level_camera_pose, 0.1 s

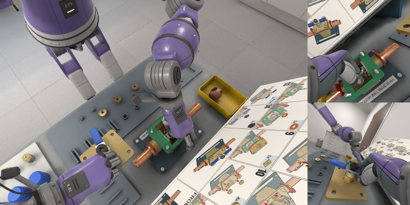R -109 462 86, 30 89 36, 81 -43 39, 0, tips 16 45 121, 24 52 124, 5 41 119, -11 43 56. L 46 557 195, -10 98 14, -59 -17 79, 41, tips 14 -30 125, 17 -48 125, 4 -124 122, -14 -121 116. Base. Camera 605, -2 88 48, 100 2 0
R473615271530589536581457539000t500500500i500500500m500500500r500500500 L511639299490598514441483579041t500500500i500500500m500500500r500500500 B500500500

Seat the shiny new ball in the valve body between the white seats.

R473615271529589536582457539000t500527486i494479488m499492494r500501501 L511639299490599514441483579025t503480495i499500500
